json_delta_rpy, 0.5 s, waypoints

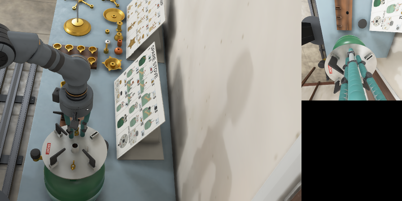R 504 7 275, 1 1 -100, 72 69 1, 27. Camera 568 -783 1391, 13 64 -76, 99 -3 15

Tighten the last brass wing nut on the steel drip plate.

{"arm": {"position": {"x": 0.0, "y": 0.0, "z": -0.6}, "rotation": {"roll": 0.0, "pitch": 0.0, "yaw": -0.1}, "grip": 0.07}}
